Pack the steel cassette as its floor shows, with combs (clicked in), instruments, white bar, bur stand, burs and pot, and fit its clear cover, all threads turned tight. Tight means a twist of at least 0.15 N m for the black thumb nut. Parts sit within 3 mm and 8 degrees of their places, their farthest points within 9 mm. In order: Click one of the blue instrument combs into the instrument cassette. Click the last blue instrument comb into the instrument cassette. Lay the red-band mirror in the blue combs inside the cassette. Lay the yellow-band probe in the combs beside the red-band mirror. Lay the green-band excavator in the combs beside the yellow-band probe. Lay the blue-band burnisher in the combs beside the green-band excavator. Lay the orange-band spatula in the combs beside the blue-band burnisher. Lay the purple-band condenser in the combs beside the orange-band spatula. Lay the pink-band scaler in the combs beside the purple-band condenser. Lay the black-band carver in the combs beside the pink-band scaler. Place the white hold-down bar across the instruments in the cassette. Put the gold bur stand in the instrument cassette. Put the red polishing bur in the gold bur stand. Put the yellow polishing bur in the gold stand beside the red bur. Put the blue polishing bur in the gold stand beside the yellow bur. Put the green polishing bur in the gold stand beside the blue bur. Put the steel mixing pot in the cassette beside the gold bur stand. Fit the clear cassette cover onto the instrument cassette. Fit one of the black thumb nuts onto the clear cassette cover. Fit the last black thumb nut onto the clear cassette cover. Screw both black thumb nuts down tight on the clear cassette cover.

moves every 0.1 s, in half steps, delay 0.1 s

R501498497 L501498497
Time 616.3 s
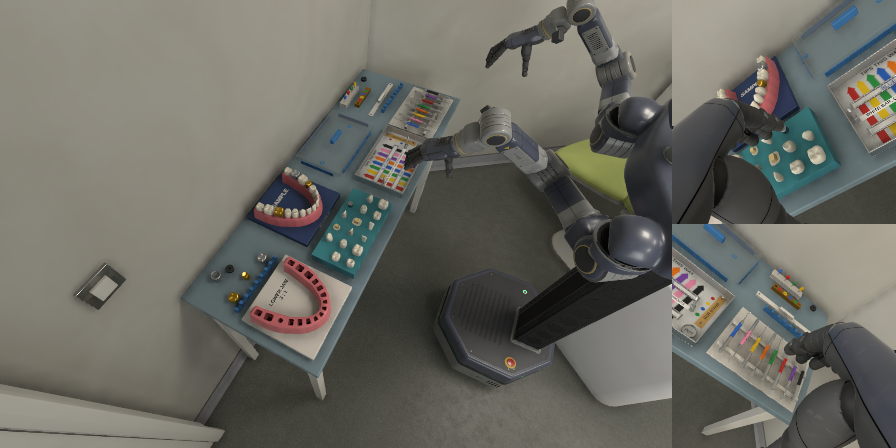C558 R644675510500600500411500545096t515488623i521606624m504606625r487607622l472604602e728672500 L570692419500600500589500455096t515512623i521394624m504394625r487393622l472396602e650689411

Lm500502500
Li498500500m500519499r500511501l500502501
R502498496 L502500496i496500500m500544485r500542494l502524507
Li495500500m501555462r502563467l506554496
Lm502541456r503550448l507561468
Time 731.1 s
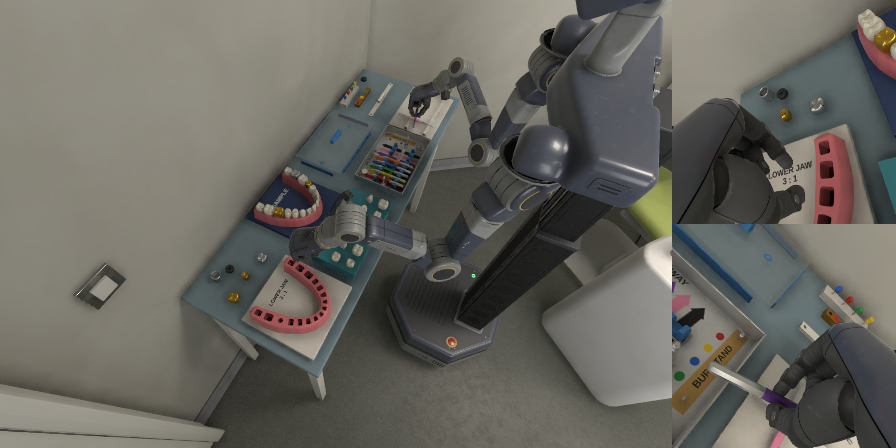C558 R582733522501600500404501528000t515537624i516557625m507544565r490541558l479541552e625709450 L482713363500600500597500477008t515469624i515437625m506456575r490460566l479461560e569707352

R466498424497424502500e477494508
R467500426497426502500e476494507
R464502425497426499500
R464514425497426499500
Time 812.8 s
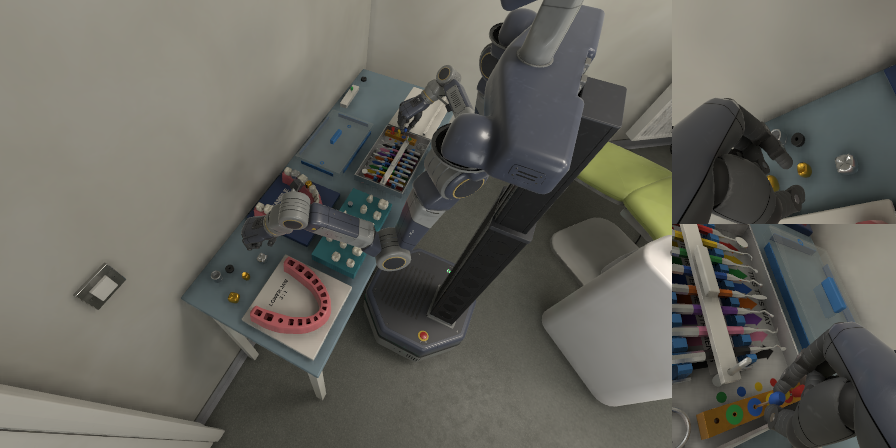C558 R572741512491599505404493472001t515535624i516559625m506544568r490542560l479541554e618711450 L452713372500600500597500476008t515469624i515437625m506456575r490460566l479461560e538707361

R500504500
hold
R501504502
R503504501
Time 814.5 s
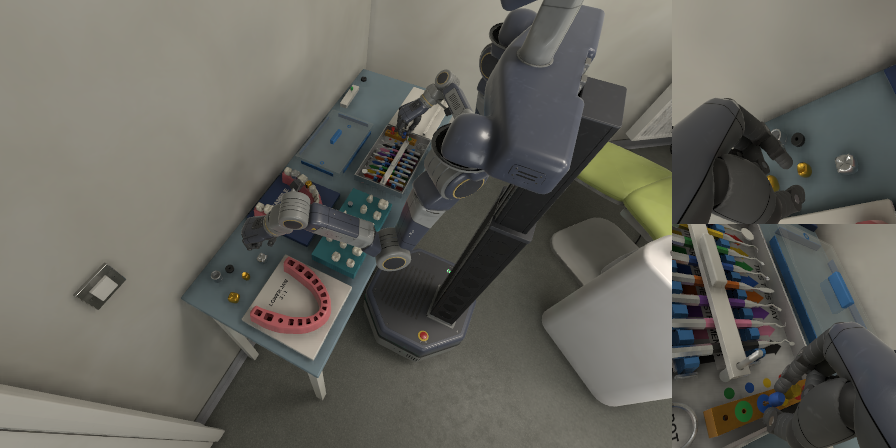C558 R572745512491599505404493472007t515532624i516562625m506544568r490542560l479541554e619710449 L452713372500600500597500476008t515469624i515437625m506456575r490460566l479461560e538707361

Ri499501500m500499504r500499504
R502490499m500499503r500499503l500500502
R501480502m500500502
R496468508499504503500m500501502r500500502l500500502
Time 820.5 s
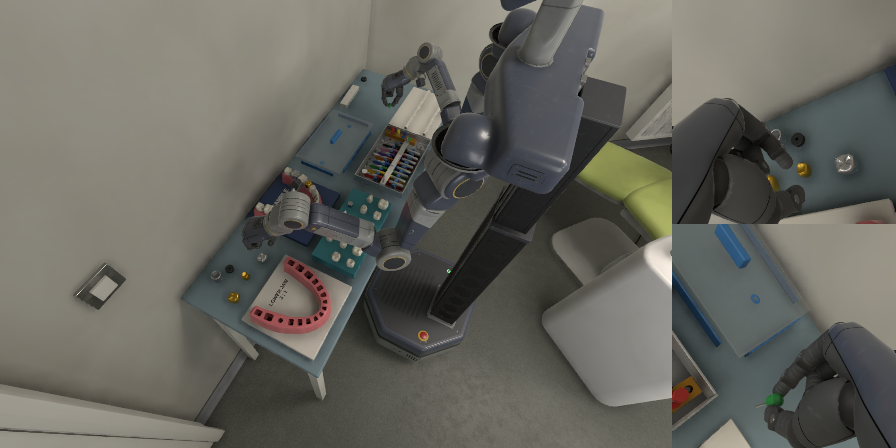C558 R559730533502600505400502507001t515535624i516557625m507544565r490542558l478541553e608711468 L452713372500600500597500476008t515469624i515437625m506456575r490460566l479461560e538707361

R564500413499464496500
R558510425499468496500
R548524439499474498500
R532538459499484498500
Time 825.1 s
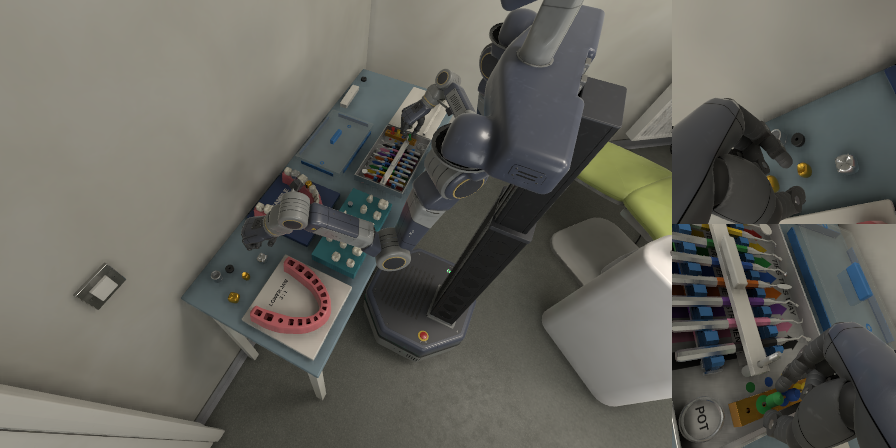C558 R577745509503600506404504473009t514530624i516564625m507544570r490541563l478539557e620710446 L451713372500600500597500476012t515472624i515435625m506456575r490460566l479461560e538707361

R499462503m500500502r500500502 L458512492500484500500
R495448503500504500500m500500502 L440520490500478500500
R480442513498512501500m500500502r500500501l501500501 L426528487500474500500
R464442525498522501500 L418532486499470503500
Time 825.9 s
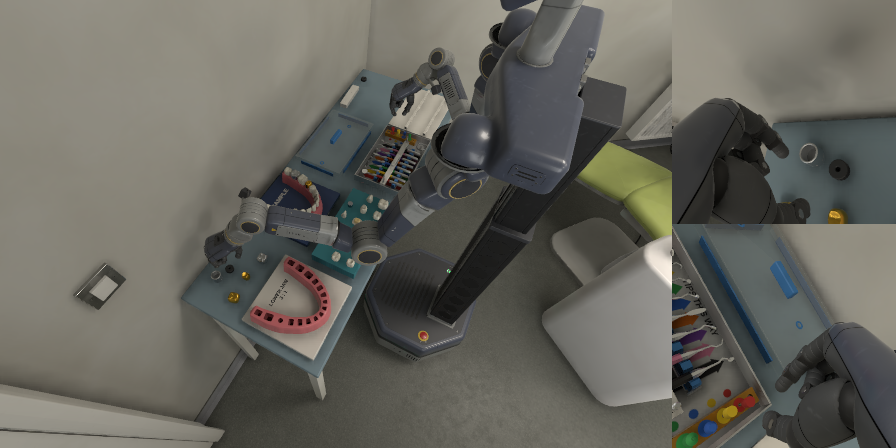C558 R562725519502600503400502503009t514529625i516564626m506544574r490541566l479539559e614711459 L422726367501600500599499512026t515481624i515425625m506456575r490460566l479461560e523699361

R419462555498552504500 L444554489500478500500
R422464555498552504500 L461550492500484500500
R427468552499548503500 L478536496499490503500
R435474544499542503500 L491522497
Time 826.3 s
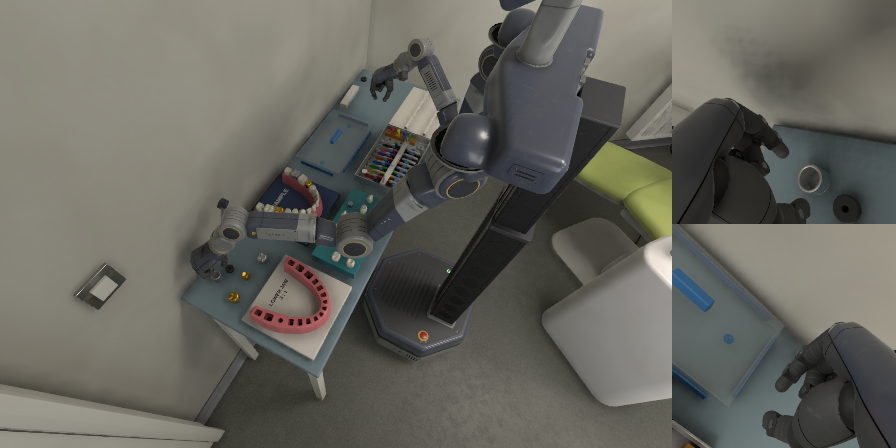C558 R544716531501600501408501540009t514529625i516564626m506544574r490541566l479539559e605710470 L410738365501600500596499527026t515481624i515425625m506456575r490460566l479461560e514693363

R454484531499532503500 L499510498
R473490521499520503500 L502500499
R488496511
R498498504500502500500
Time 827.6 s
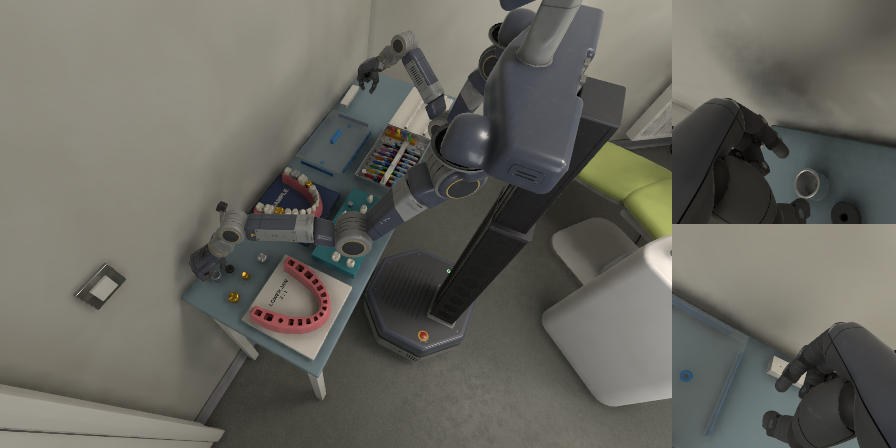C558 R534713537500600500419500558009t514529625i516564626m506544574r490541566l479539559e597708477 L409740364500600500596500528026t515481624i515425625m506456575r490460566l479461560e513692364

hold
L502514499500498500500
L502530499
L500538500
L500536500t500495500i499504500
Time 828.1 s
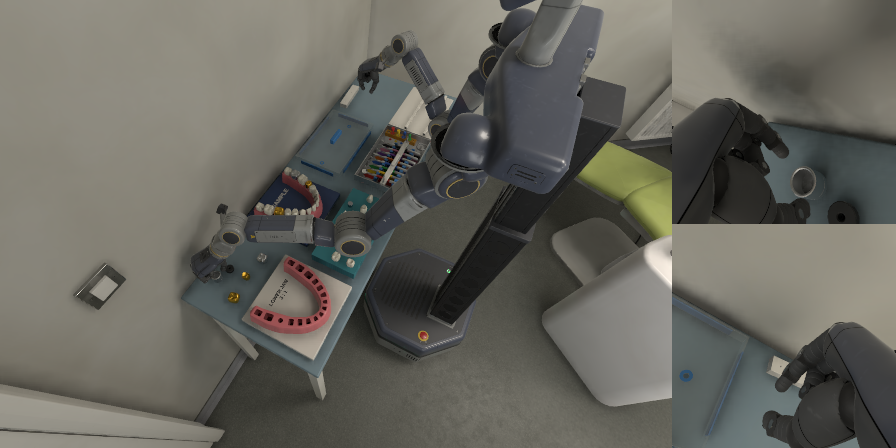C558 R534713537500600500419500558009t514529625i516564626m506544574r490541566l479539559e597708477 L409743364500600500596500528026t515481624i515425625m506456575r490460566l479461560e513692364

L502522499
L503508501t500495500i500505500
L503502501t500496500i500505500
Lt500497500i500505500
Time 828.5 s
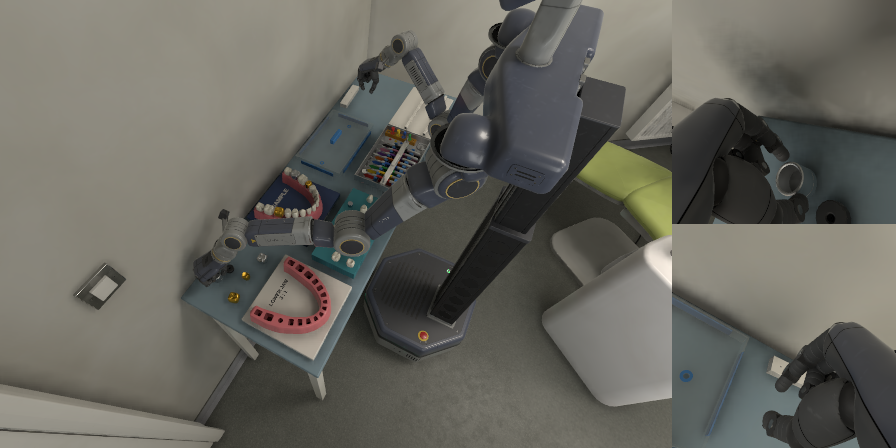C558 R534713537500600500419500558009t514529625i516564626m506544574r490541566l479539559e597708477 L409749364500600500596500528019t515477624i515429625m506456575r490460566l479461560e512692364

Lt500497500i500504500
Li500504499m500500499l500500499
Lt500494498i501507498m500500497r500500497l501500497
L503494501
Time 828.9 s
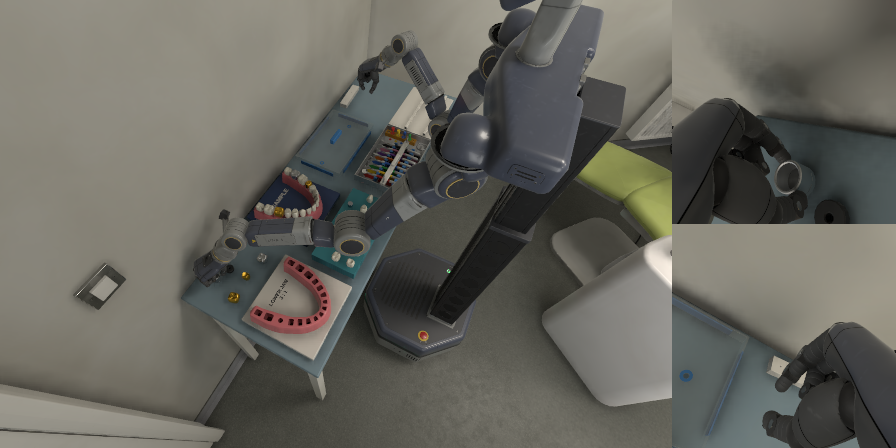C558 R534713537500600500419500558009t514529625i516564626m506544574r490541566l479539559e597708477 L409749364500600500596500528015t515475624i515433626m506456574r490460566l478461560e512692364

L504484499t501492499i501507499m500500497r500500497
L504474499i501506499m500500497r500500497l501500498
L502468499m500500497l500500498
L502470499m500500497r500500497l500500498
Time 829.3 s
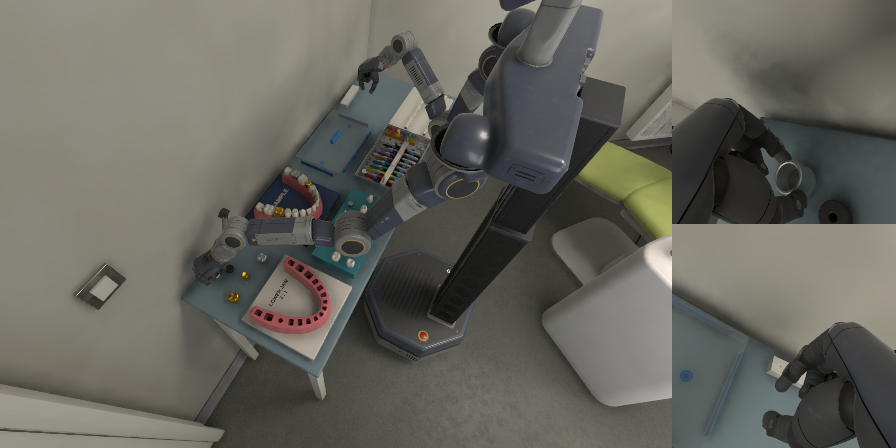C558 R534713537500600500419500558009t514529625i516564626m506544574r490541566l479539559e597708477 L409746364500600500596500528014t515474624i515433625m507456571r490460562l479461556e513692364

L502480499m500500497r500499497l500499498
hold
Lm500500497l500499498
hold
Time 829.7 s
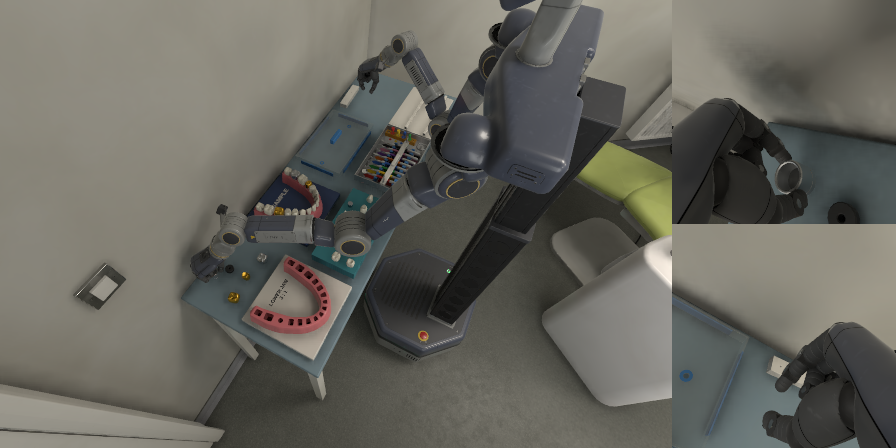C558 R534713537500600500419500558009t514529625i516564626m506544574r490541566l479539559e597708477 L409743364500600500596500528014t515473625i515433625m507456567r490460559l479460554e513692364

L503496501r500499499l500499499
L503486501
L503472501
L503452501r499499499
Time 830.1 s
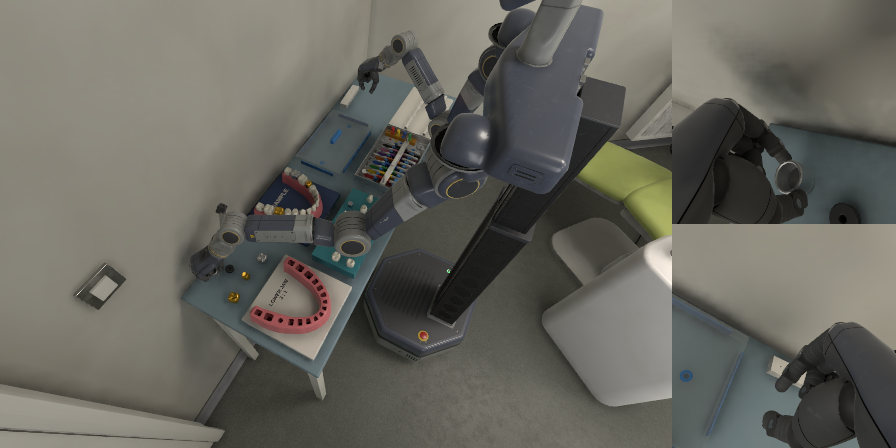C558 R534713537500600500419500558009t514529625i516564626m506544574r490541566l479539559e597708477 L409741364500600500596500528014t515473625i515433625m507456565r490459558l478459552e513692364

L502436499
L502428499
L503430501
L503446501
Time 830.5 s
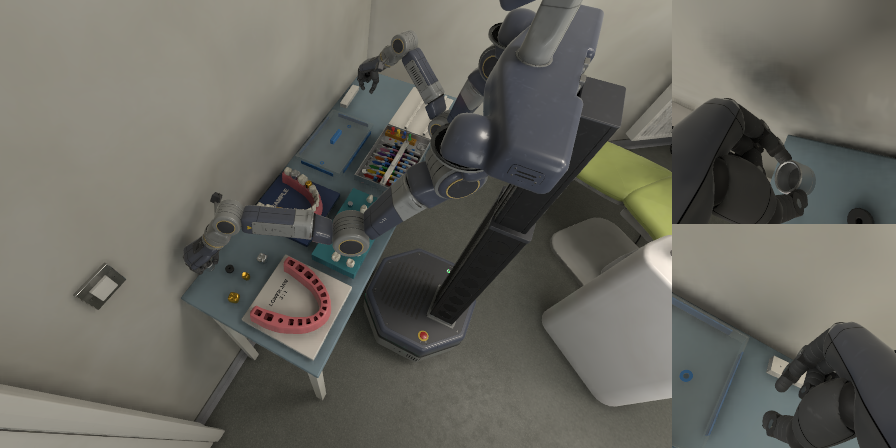C558 R534713537500600500419500558009t514529625i516564626m506544574r490541566l479539559e597708477 L409727364500600500596500528014t515473625i515433625m507456565r490458557l478459552e511691364

L502464499
L502482499
hold
hold
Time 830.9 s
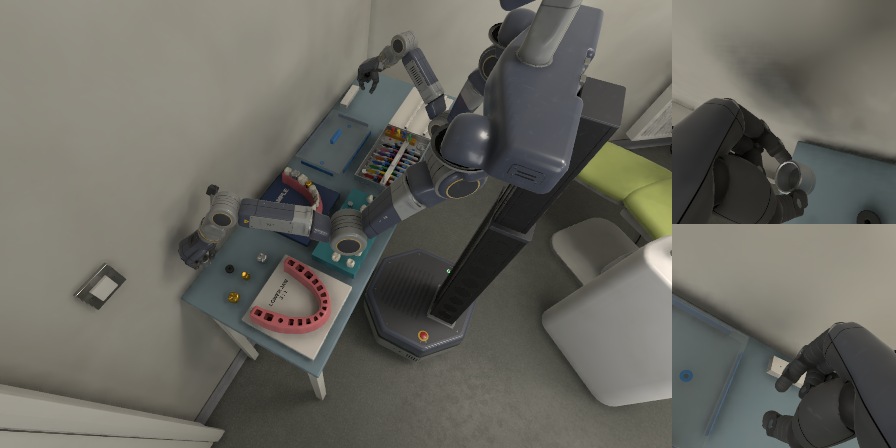C558 R534713537500600500419500558009t514529625i516564626m506544574r490541566l479539559e597708477 L409721364500600500596500528014t515473625i515433625m507456565r490458557l478459552e510689364

hold
B498495500
B493485500
L507496503 B488474500
B484464500
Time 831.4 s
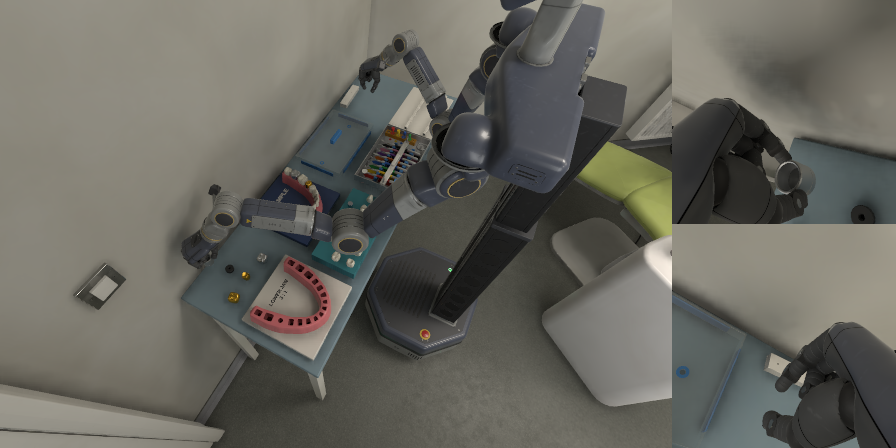C558 R536713539501600500419501558009t514529625i516564626m506544574r490541566l479539559e599708479 L411722366501600500596499528014t515473625i515433625m507456565r490458557l478459552e512689365

B481455499
B478449499
B476445500
B475442500
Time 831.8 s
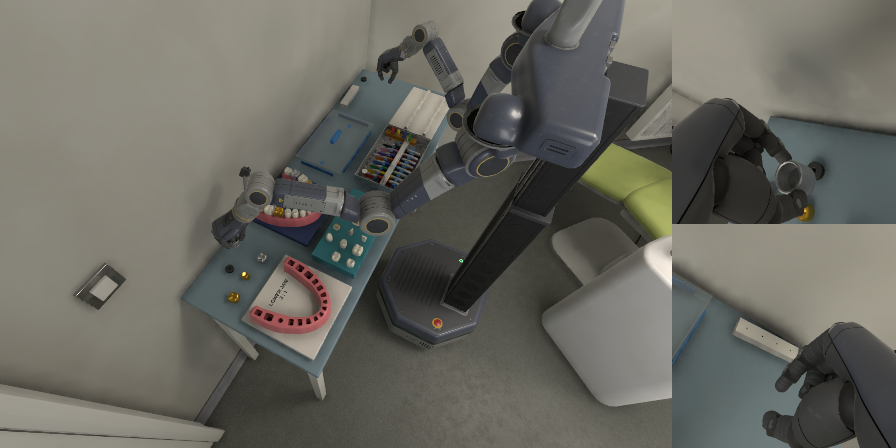C558 R556713554500600500419500558009t514529625i516564626m506544574r490541566l479539559e616708492 L430721381500600500596500528014t515473625i515433625m507456565r490458557l478459552e529690378

B475441500
B475442500
R503500501 B476446500
B478451499
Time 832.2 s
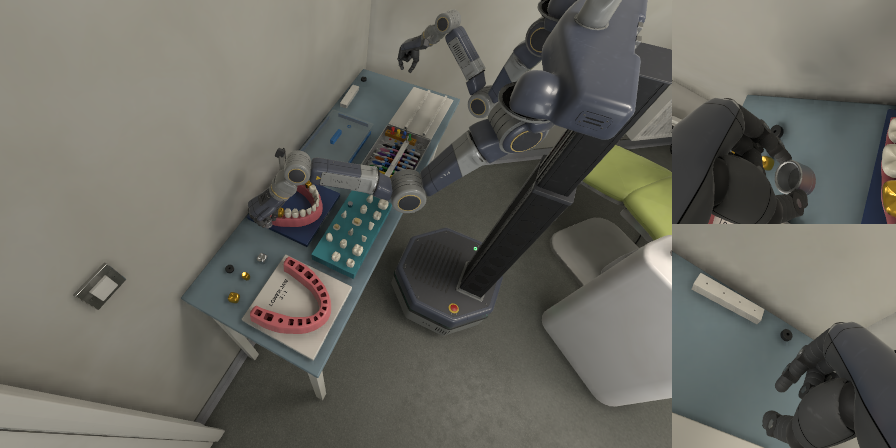C558 R578713571500600500419500558009t514529625i516564626m506544574r490541566l479539559e638708509 L452721398500600500596500528014t515473625i515433625m507456565r490458557l478459552e551689395

B482458499
B486466500
R497498495 B489476500
B494486500
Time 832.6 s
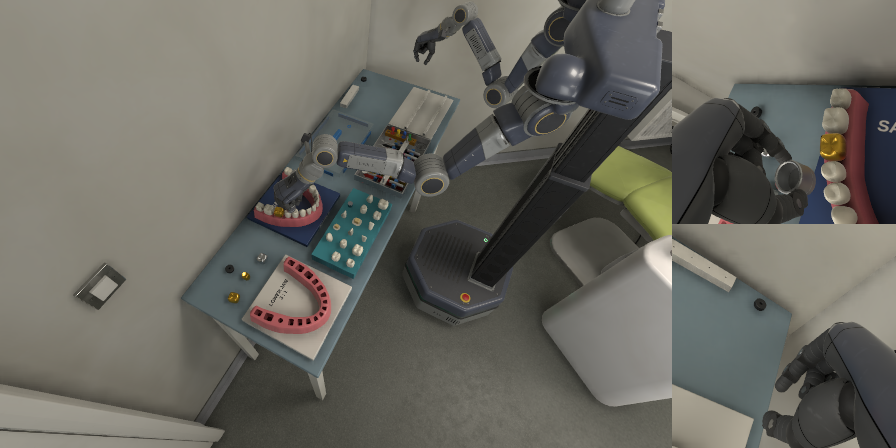C558 R594714583500600499419500558009t514529625i516564626m506544574r490541566l479539559e655708522 L468721410500600500596500528014t515473625i515433625m507456565r490458557l478459552e567689408

hold
hold
hold
hold
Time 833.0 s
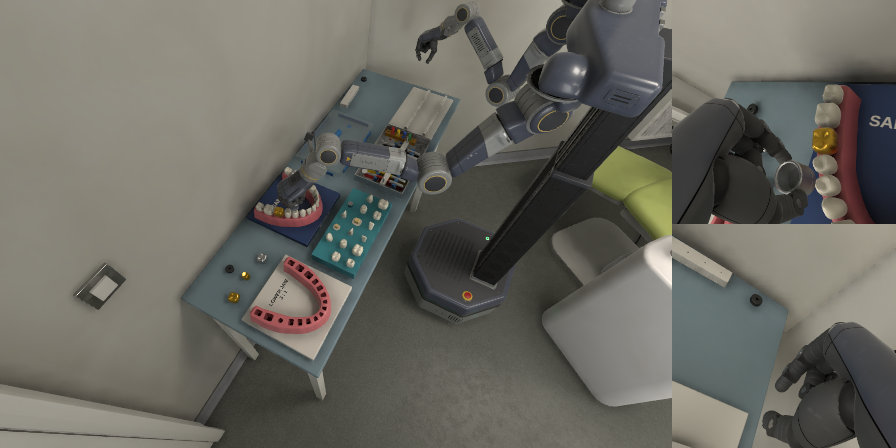C558 R595713584500600500419500558009t514529625i516564626m506544574r490541566l479539559e658708524 L469721411500600500596500528014t515473625i515433625m507456565r490458557l478459552e570689410

hold
hold
hold
hold
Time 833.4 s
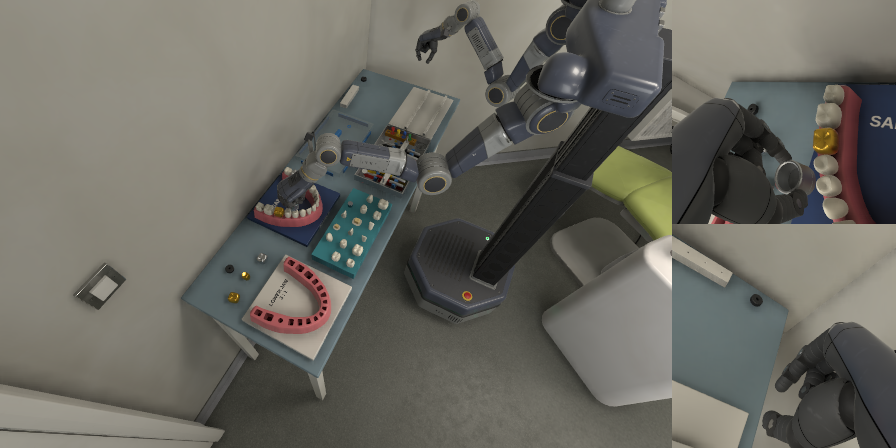C558 R595713584500600500419500558009t514529625i516564626m506544574r490541566l479539559e658708524 L469721411500600500596500528014t515473625i515433625m507456565r490458557l478459552e570689410

hold
hold
L514496507
L530496519
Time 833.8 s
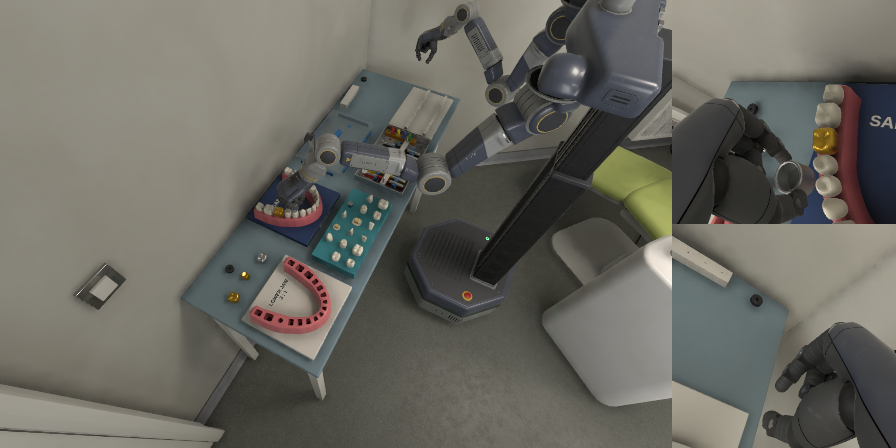C558 R595713584500600500419500558009t514529625i516564626m506544574r490541566l479539559e658708524 L469721411500600500596500528014t515473625i515433625m507456565r490458557l478459552e570689410

L551496536
L568494551500498500500
L582494561
L589496563
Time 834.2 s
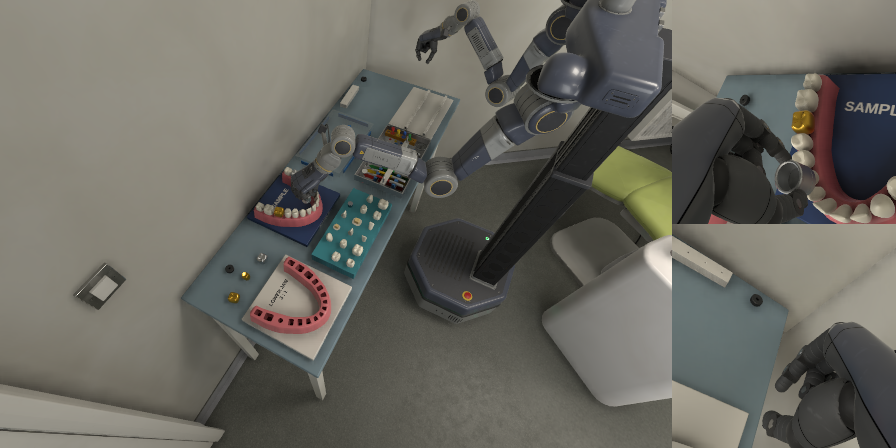C558 R595713584500600500419500558009t514529625i516564626m506544574r490541566l479539559e658708524 L481720420500600500596500529014t515473625i515433625m507456565r490458557l478459552e577696413

L592498565
L592500565500498500500
L591502567
L591504567499498498500
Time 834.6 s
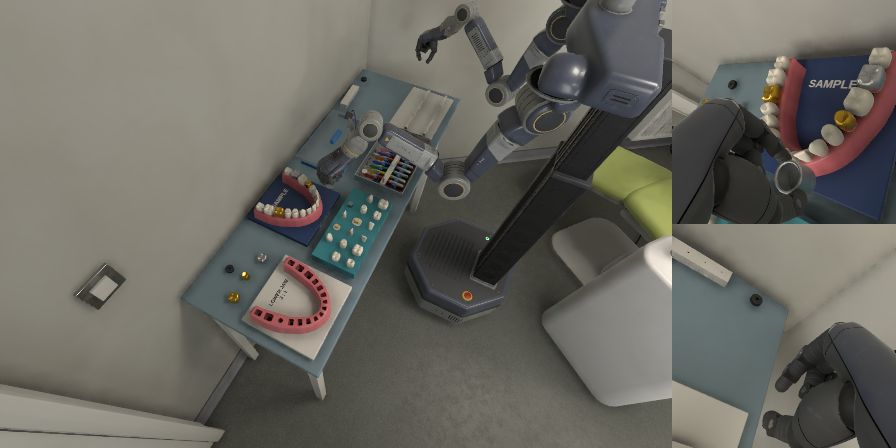C558 R595713584500600500419500558009t514529625i516564626m506544574r490541566l479539559e658708524 L503720436499600500595501530014t515473625i515433625m507456565r490458557l478459552e594705417

L591504567
L592506565
L592506565502498499500
L590506565
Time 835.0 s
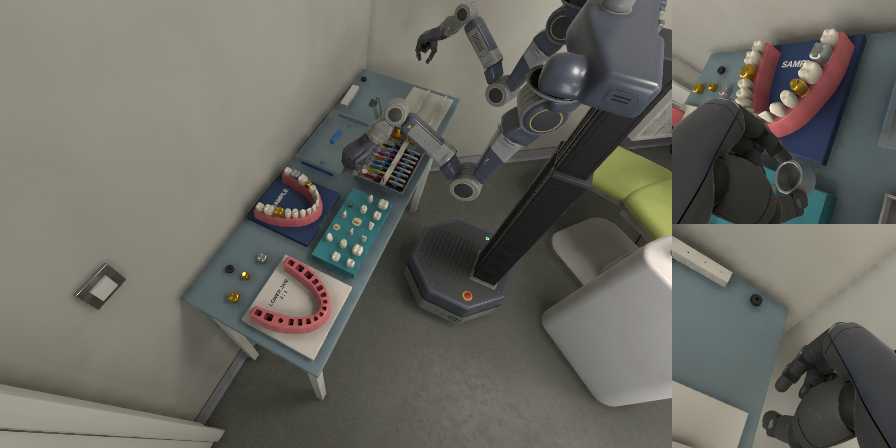C558 R595713584500600500419500558009t514529625i516564626m506544574r490541566l479539559e658708524 L520722449499600500595501531014t515473625i515433625m507456565r490458557l478459552e602708418

L590508565499498498500
L590508565
L590508565
L590510565502498499500
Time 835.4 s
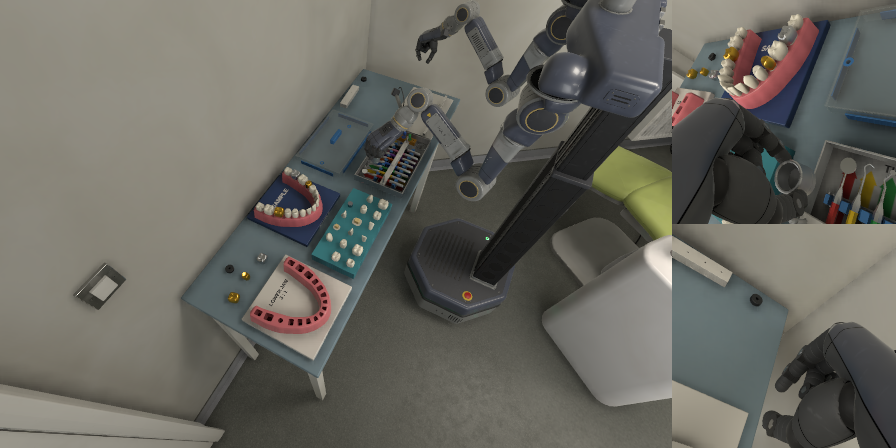C558 R595713584500600500419500558009t514529625i516564626m506544574r490541566l479539559e658708524 L540723463500600499595501532014t515473625i515433625m507456565r490458557l478459552e610710419

L590510565
L589508563
L589508563
L586508563499498498500e479494529
